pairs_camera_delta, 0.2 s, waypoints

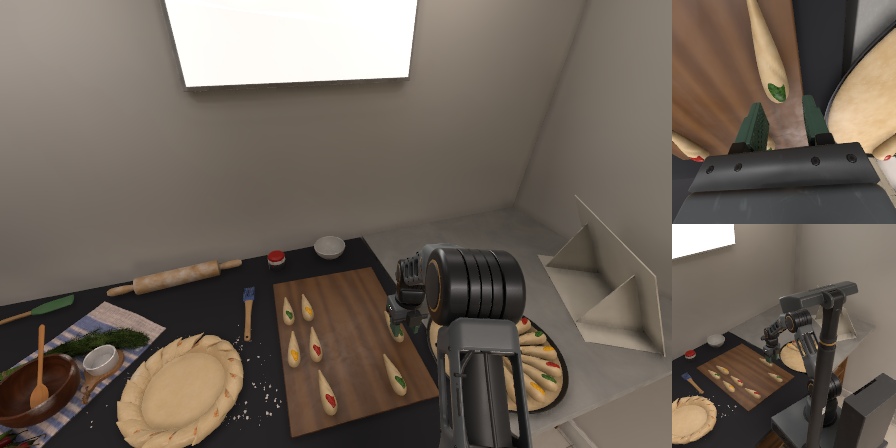R 184 279 815, 0 85 53, 98 -12 19, 44. Base. Camera 739, 0 -84 -54

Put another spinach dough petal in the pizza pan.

position x=-12 y=-4 z=+7 rotation rx=+0.1 ry=-0.3 rz=-0.1 | base forward=+0 left=+0 turn_left=+0.0
